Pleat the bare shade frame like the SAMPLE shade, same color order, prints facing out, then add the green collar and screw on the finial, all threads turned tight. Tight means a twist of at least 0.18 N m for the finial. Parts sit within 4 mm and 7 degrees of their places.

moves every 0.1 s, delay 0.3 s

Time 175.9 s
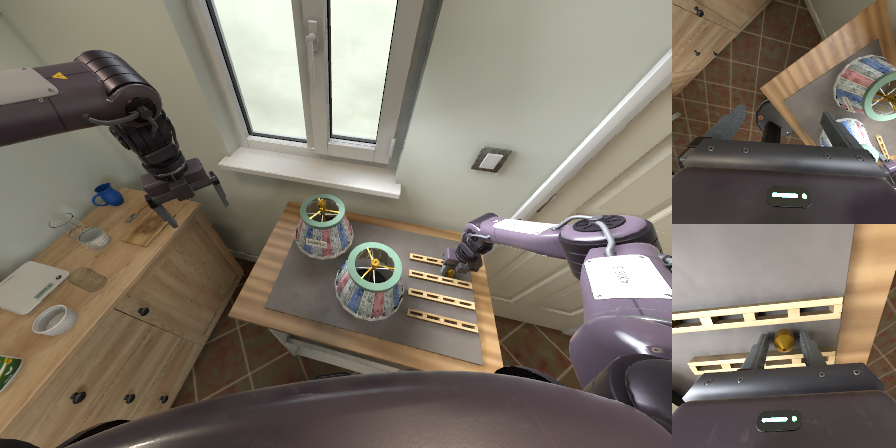C551 R609698347500600500597500475045e604573294 L417606342500600500581500558110e391521273

hold
hold
hold
hold
R499496499
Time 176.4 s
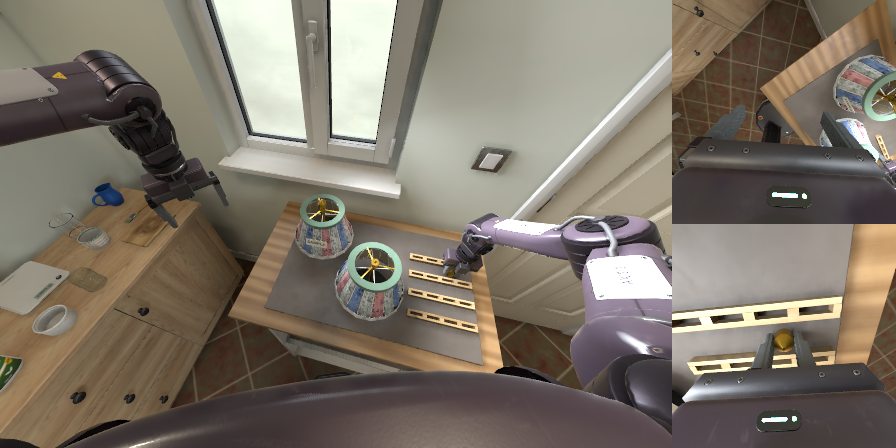C551 R609698347500600500597500475027e604573294 L417606342500600500581500558110e391521273

R499489499
R499479498
R496465498
R491453497
R478449494
R464450491499497500500
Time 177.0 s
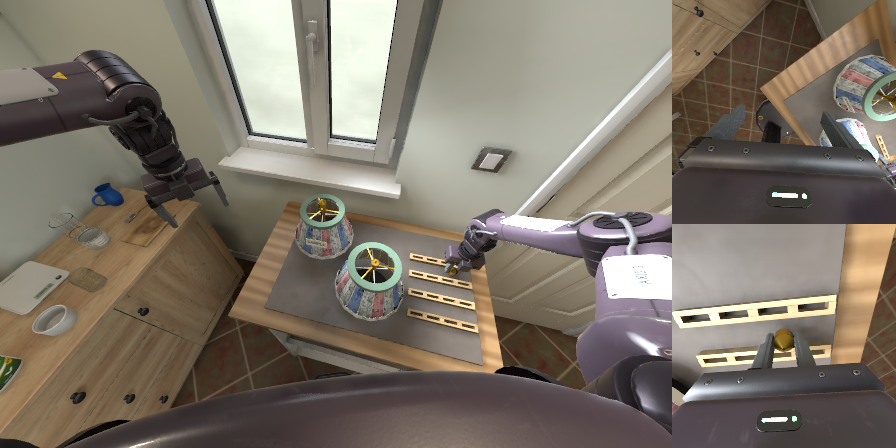C551 R608689347500600501597500475027e609567291 L417606342500600500581500558110e391521273

R455455491499485500500
R453461491499473500500e499482503
R458469491499463500500e495483507
R465474492500457500500e494486507
R470477493500456500500e493487508
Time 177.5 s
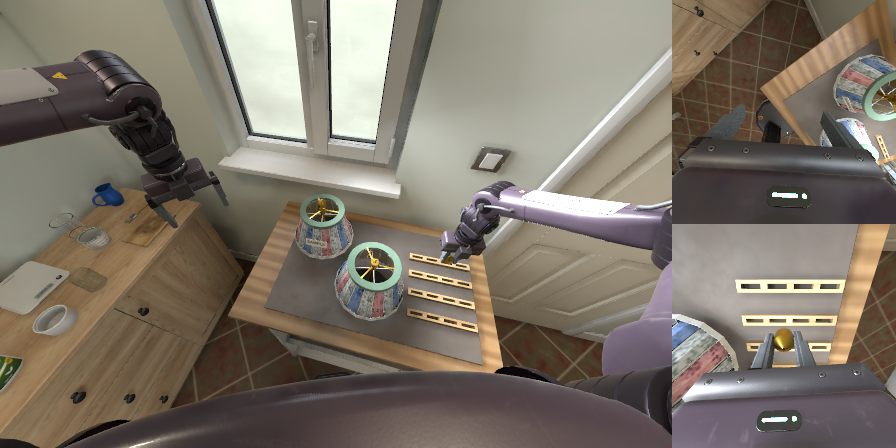C551 R590664343500600500600500496027e615554286 L417605342500600500581500558110e391521273

R471478493500455500500
R471478493500455500500
R471477494500456500500
R470478493499455500500
R469480493499455500500e485486514
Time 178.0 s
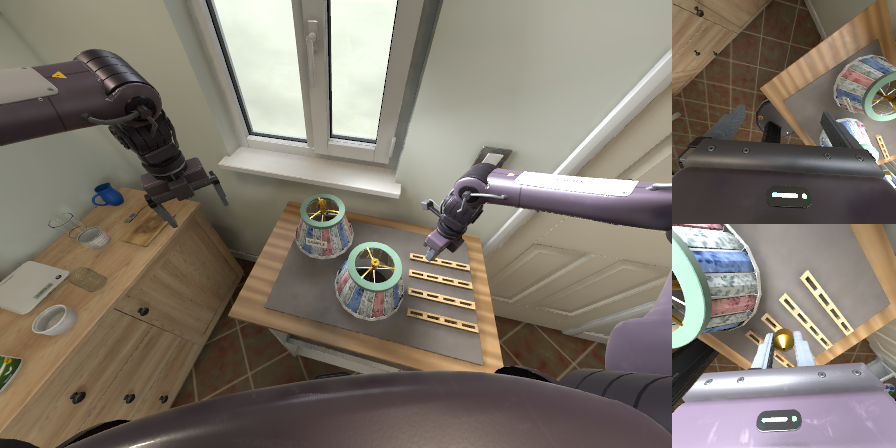C551 R572651340500600501569499573027e613546288 L417605342500600500581500558110e391521273

R469482493500455500500e484486514
R468484493500455501500e484486513
R466487492500455500500
R464489492500456500500
R459492491500461500500
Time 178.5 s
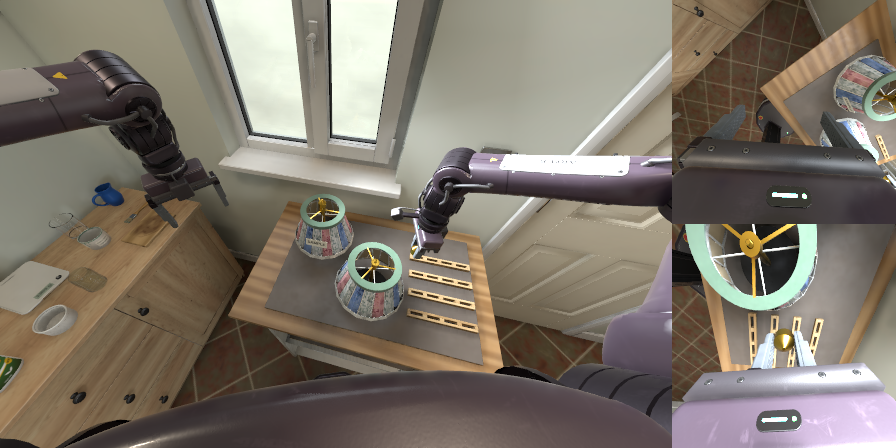C551 R555641337500600500489500599027e607539294 L417606342500600500581500558110e392521273

R457495491500467500500
R462500491500478500500
R472505493500490501500
R484509496500497501500
R494510498
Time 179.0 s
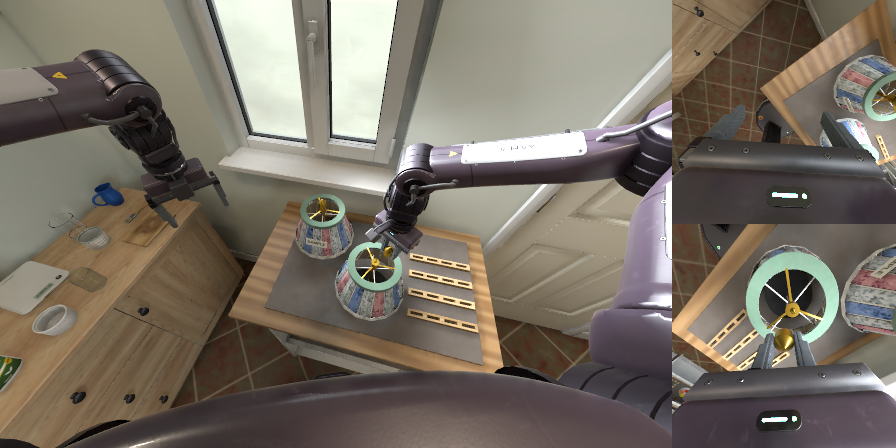C551 R534638333501600500430500571027e593535304 L417605342500600500581500558110e392521273

R500506498
R501501499500500500500
hold
hold
hold
